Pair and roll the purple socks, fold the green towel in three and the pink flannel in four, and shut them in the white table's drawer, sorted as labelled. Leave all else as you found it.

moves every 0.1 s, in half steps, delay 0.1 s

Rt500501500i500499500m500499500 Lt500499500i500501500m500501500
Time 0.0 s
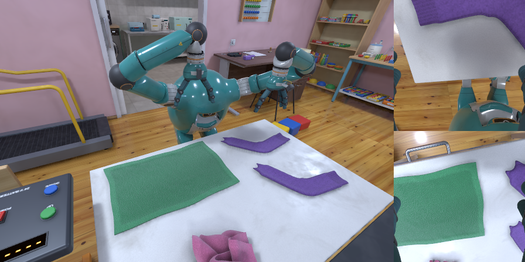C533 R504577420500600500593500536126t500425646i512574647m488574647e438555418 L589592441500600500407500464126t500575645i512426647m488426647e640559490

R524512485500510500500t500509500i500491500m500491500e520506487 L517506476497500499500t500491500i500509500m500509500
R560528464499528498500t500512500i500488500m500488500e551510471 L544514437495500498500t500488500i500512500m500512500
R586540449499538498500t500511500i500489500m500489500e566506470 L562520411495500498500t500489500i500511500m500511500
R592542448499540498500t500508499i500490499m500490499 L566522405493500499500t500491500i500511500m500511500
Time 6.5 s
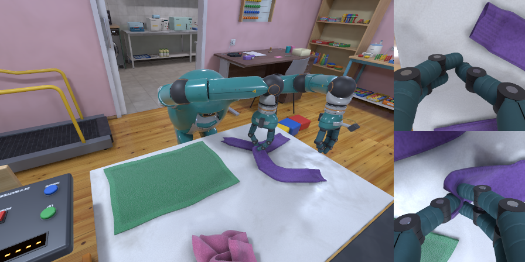C533 R567610393503600498583496444000t500493647i512505647m488505648e493564410 L627610390504599485410497457000t500504645i512496646m488482647e634572470

R500500500 L497502495500504500500t500508500i500493500m500506500
L490510472504522500500t500517500i500485500m500496500
L480520445508542498500t500518500i500479500m500486500
L478528435510548497500t500525500i500477500m500479500
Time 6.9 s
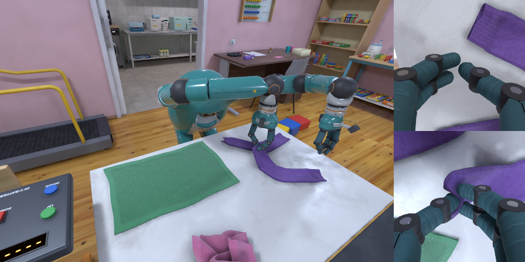C533 R567610394503600498583496444000t500493647i512505647m488505648e493564410 L625612386502599487405498468011t500514645i512487646m488485647e628573463

L479530443509544500500i500482500
L487532462504532500500
L492534477502520499500
L499522489
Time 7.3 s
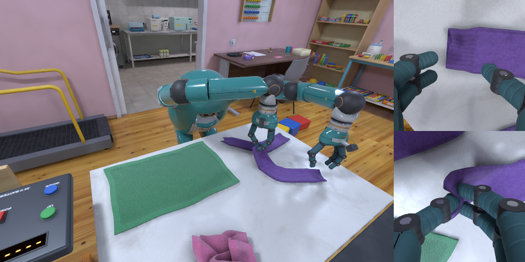C533 R567610393503600498583496444000t500493647i512505647m488505648e493564410 L622619376500600493400500496051t500535646i512467646m488466647e614578452

L498508496500502500500i500499500
L500500500
hold
L502502499t500496500i500504500m500505500
L502518499t500495500i500505500
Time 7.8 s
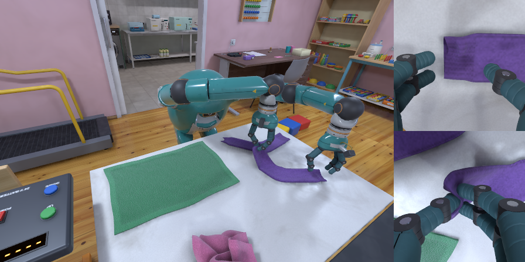C533 R567610393503600498583496444000t500493647i512505647m488505648e493564410 L621621375500600493400500499051t500535646i512467646m488466647e614578452

L503534501t500495500m500505500
L504534500t500495500i500505500m500506500
L502524499t500495500i500505500m500506500
L497510499t500495500i500505500m500506500
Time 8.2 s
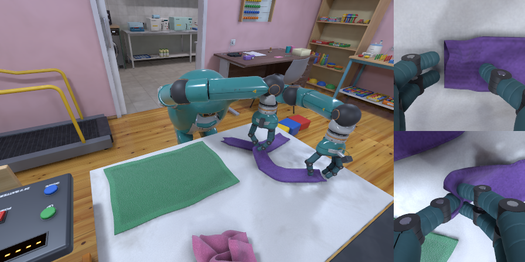C533 R567610393503600498583496444000t500493647i512505647m488505648e493564410 L622627375500600493400500498039t500529646i512472646m488472647e617581452

L496508500t500495500i500505500
L494508501t500495500i500505500m500506500
L493508499t500495500i500505500
L493508499t500495500i500505500
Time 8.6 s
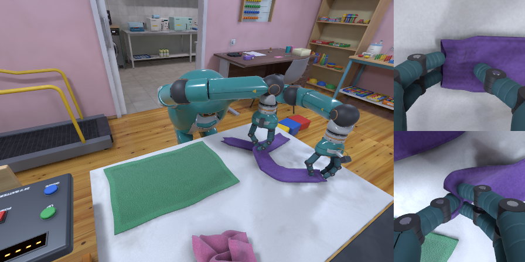C533 R567610393503600498583496444000t500493647i512505647m488505648e493564410 L621627375500600493400500499031t500524646i512477646m488473647e617581453

L493508499t500495500i500505500m500506500
L493506499t500495500i500505500
L493506499t500495500i500505500m500506500
L493506499t500495500i500505500m500506500
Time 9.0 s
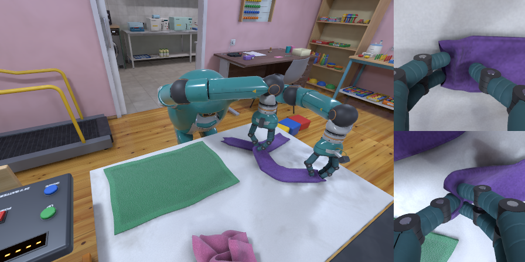C533 R567610393503600498583496444000t500493647i512505647m488505648e493564410 L620627375500600493400500499020t500518645i512484646m488478647e617581453

Lt500495500i500505500
L495506498t500495500i500505500m500505500
L493506499t500495500i500505500m500505500
L493506499t500495500i500505500m500505500
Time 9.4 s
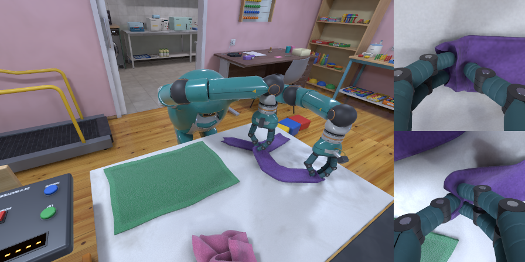C533 R567610393503600498583496444000t500493647i512505647m488505648e493564410 L619627375500600493400500499009t500512645i512489647m488482647e617581453

L494506501t500495500i500505500m500505500
L494506501t500495500i500505500m500505500
L496506500t500495500i500505500m500505500
Lt500495500i500506500m500505500
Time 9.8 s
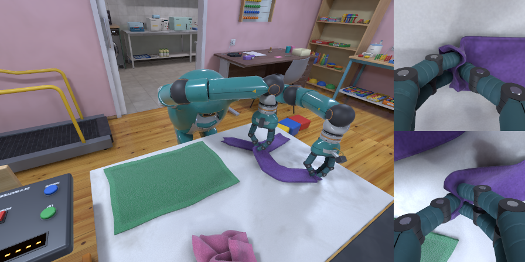C533 R567610393503600498583496444000t500493647i512505647m488505648e493564410 L618627375500600493400500499000t500507646i512493647m488487647e617581453

L499502498t500495500i500507499m500505500
L500484500t500500499i500505499m500506500
R496500502 L500462504t500500499i500503498m500506500
R477498521500492500500 L499446528m500506500
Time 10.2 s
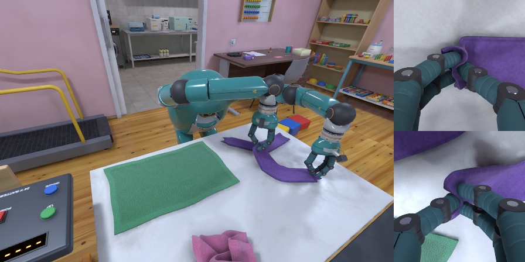C533 R567610393503600498583496444000t500493647i512505647m488505648e492564410 L618623375500600493400500498000t500508646i512494648m488491647e616579453

R458498540500484500500 L498446553500496500500m500507499
R449500549500482500500 L498454569501486502500m500507499
R447500550500482500500 L491466579504476503500t500495498i500505498m500505498
R452502545500482500500e448492495 L484480587505462504500t500488495i500510496m500509496
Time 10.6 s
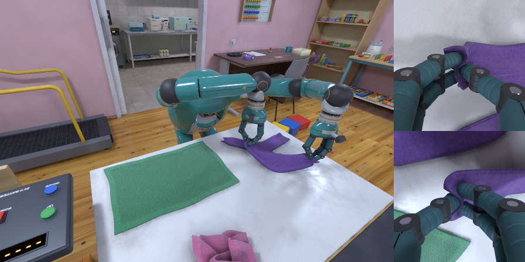C533 R558610402504600498589495454000t500493647i512505647m488505648e483563408 L617613387500600493400499491000t500509646i512494647m488494648e625575461

R458506544503486501500e456492498 L482488595505452506500t500483492i500514494m500513493e557484570
R467510544503490501500 L481492598505448506500t500482490i500515493m500514492
R476516542500492500500 L480496596505448506500m500514493
R485524537 L481504589506454503500t500482491
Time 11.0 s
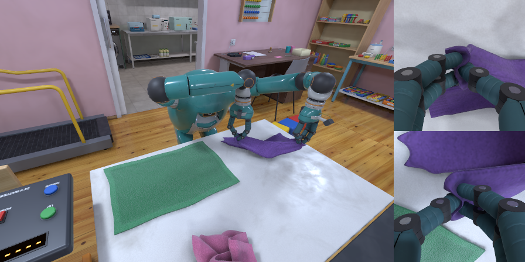C533 R550612412504600498593495463000t500493647i512505647m488505648e473562407 L612611408498600495410496457000t500507646i512495647m488495647e638571476

R492526536 L484512578506466503500
R494526532 L487524566504480503500
R497526529 L490534555
R497526524501500502500 L494538544
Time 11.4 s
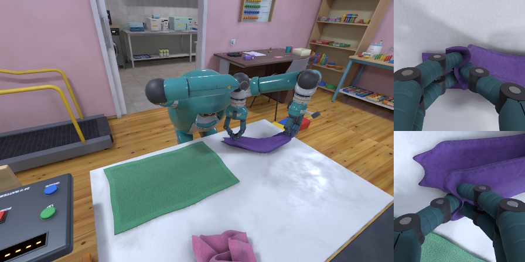C533 R548618420504600498593495464000t500493647i512505647m488505648e471564406 L608615425498600497421496439000t500507646i512495647m488495647e647573490

R498526522 L496538536
R499524519 L496536531
R498522517e500500500 L497532524e509504522
R498514510 L498518514
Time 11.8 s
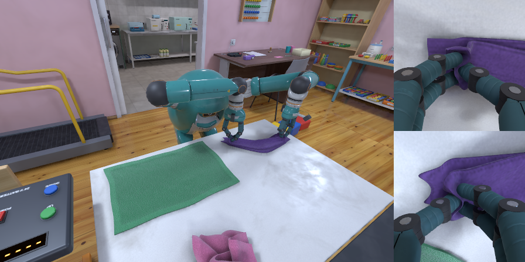C533 R547623425504600498593496464000t500493647i512505647m488505648e472564406 L608623432497600497421496439000t500507646i512495647m488495647e650575496

hold
hold
hold
hold
R491498500t500516492i500490495m500488494 L508500503t500486493i500511495m500510495
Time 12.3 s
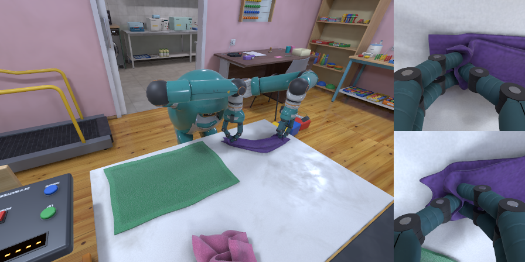C533 R547624425504600498593496464000t500493647i512505647m488505648e472564406 L607624433497600497421496439000t500507646i512495647m488495647e650575497

R485498501t500500497i500504499m500503498 L514498506t500502497i500496498m500495498
R481498503t500482499i500520500m500519499 L517498507t500519500i500480500m500480500
R482494500t500478499i500520500m500523499 L516494505t500524500i500478500m500476500
R485472497t500476500i500524500m500524500 L504474503500502500500t500525500i500475500m500476500
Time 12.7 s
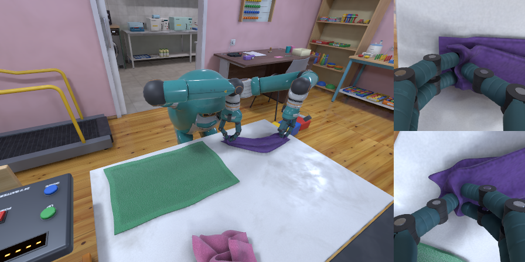C533 R544623425504600498593496464011t500486645i512514647m488513646e470564405 L610623434497600497421496439012t500516645i512487646m488486646e650575499

R486450491t500487500i500513500m500514500e484500499 L487454500500506500500t500513500i500485500m500486500
R472444476m500506500e470502500 L458456497500518496500t500505500i500492500m500494500
R454452459 L430472491499530494500
R436458443500496500500 L407486490498538492500
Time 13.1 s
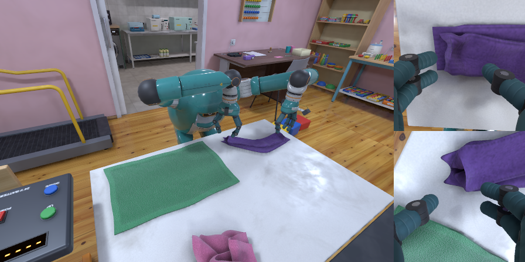C533 R538613421504600498593496464046t500468646i512531647m488531647e465564406 L605615434499600497415497447048t500534645i512468647m488468647e649573496

R425468433500490500500 L398494490498544492500e456478428
R420484429500480500500 L393496490500546491500e448476426
R419498427500468500500 L392496488501546493500e440478423
R418508425500460500500e429520515 L394496487501544493500e432480425
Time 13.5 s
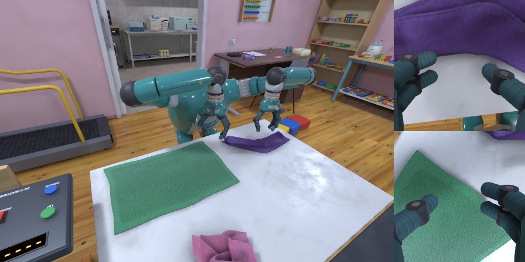C533 R522608406505600499597495475046t500468646i512531647m488531647e449567407 L582614431504600496403503478048t500533645i512468647m488468647e640568481

R417514423500454500500e433520519 L393496490503544492500e423480425
R417518423498452501500e441524517 L393496490503544492500e417484431
R418518425498452501500e448524518 L395496489503544492500e410486436
R419516427500454500500 L404502489503542492500e415494445
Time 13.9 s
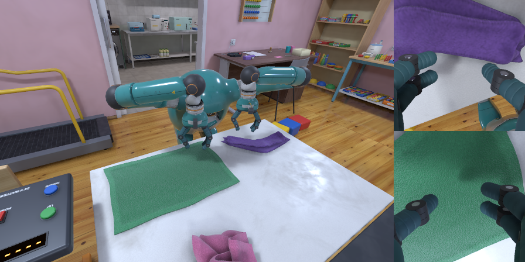C533 R502611387505600501599495513046t500468646i512531647m488531647e431573412 L556613428510599496402511516048t500533645i512468647m488468647e618563461

R423514430499456498500 L415510492503536492500e421496456
R453508457497472499500 L443526494503524496500
R485502488498490501500 L471538497500512500500
L490528498500506500500
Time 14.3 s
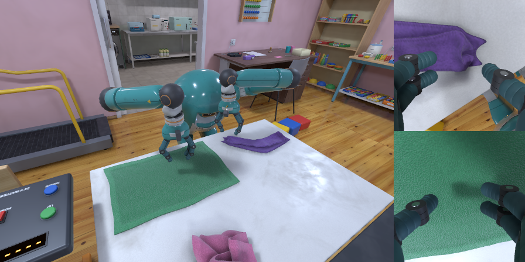C533 R491613378505600502594494534046t500468646i512531647m488531647e426576414 L542618427513599495407514535048t500533645i512468647m488468647e606564453

R503500501 L497510499
hold
hold
hold
hold
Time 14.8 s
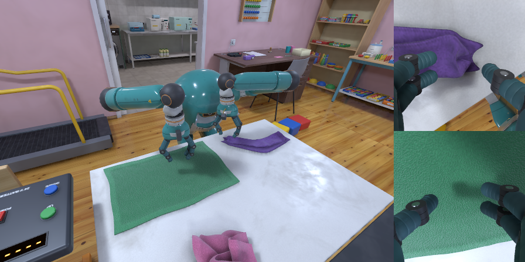C533 R491613378505600502594495534046t500468646i512531647m488531647e426576414 L542619427513599495408514536048t500533645i512468647m488468647e605565453

L500522500500492500500t500495500i500505500m500505500
L501540502500488500500
L501536502500492500500t500495500i500505500m500505500
L500522500t500495500i500505500m500505500
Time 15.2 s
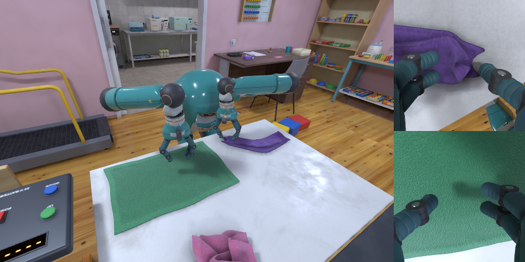C533 R491613378505600502594495534046t500468646i512531647m488531647e426576414 L542625427513599496406514530039t500529645i512472647m488472647e606568452

L502512499t500495500i500505500m500505500
Lt500495500i500505500m500505500
L508508498t500495500i500505500m500505500
L510508497t500496500i500505500m500505500
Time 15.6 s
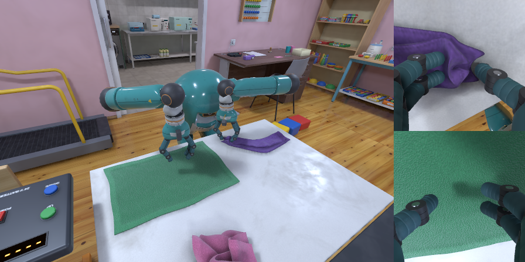C533 R491613378505600502594495534046t500468646i512531647m488531647e426575414 L542626427513599496406513530031t500525645i512477647m488477647e606568452

L510506497t500496500i500505500m500505500
L510506497t500496500i500505500m500505500
L508506498t500496501i500505500m500505500
L508506498t500496501i500505500m500505500
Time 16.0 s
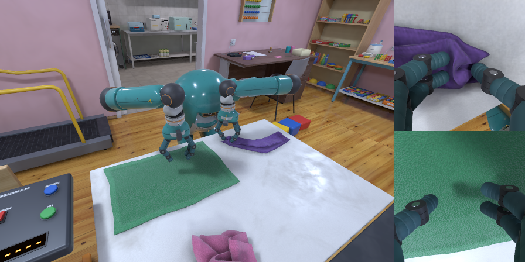C533 R491613378505600502594495534046t500468646i512531647m488531647e426576414 L543626426512599496406513530020t500521645i512483647m488483647e607569452

L508508498t500496501i500505500m500506500
L510508497t500495500i500506500m500506500
L510508497t500495500i500506500m500506500
L510508497t500495500i500506500m500506500
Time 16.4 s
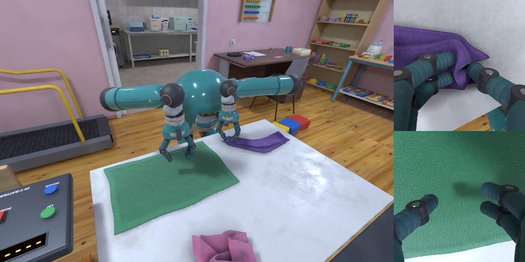C533 R491613378505600502594495534046t500468646i512531647m488531647e426576414 L545626426512599496406513530009t500516645i512489647m488489647e608569452

Lt500495500i500506500m500506500
L504504498501500502500t500495500i500506500m500506500
L510492497505500513500t500495500i500506500m500506500
L516476496509500527500t500494499i500507499m500507499
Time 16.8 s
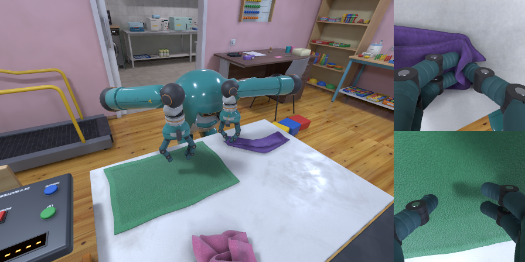C533 R491613378505600502594495534046t500468646i512531647m488531647e426576414 L546625426509600497405509530001t500512646i512494647m488494648e611570453

L525468492515500542500t500494499i500506499m500506499
L528468490519500553500t500493499
L533478490519500558500t500492497i500506497m500507497e580550542
L535488489520500560500t500486493i500512494m500512494e575558544
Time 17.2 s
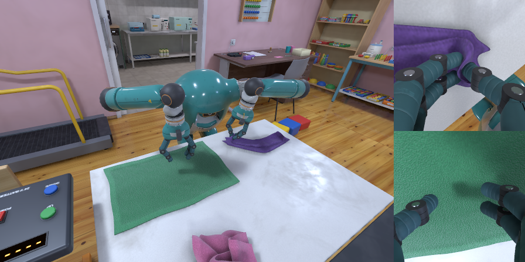C533 R491613378505600502594495534046t500468646i512531647m488531647e426575414 L551619424472596509409470529000t500510647i512496648m488496648e627578461

L533498490520500560500t500481490i500516492m500517492
L530506489519502558500
L525518492515500551500
L521524493513500538500
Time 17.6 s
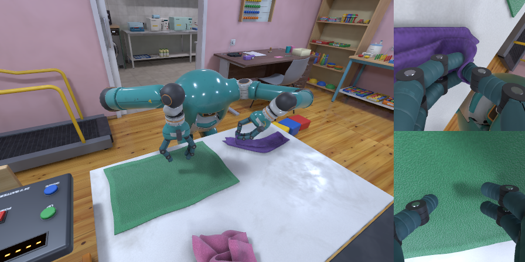C533 R491613378505600502594495534046t500468646i512531647m488531647e426575414 L557620422435573521430432522000t500510646i512497647m488497647e638594468

L512516496507500521500
hold
hold
hold
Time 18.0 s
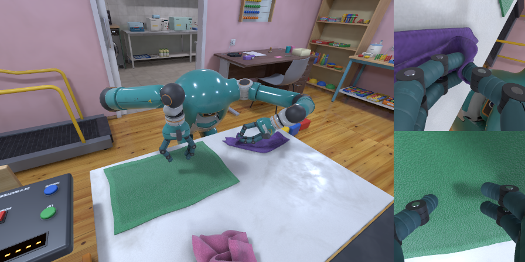C533 R491613378505600502594495534046t500468646i512531647m488531647e426575414 L558622422428566522437425520000t500510646i512497647m488497647e640598470

hold
hold
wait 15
L502502499500500496500
L512506496492500477500t500486492i500509495m500510494
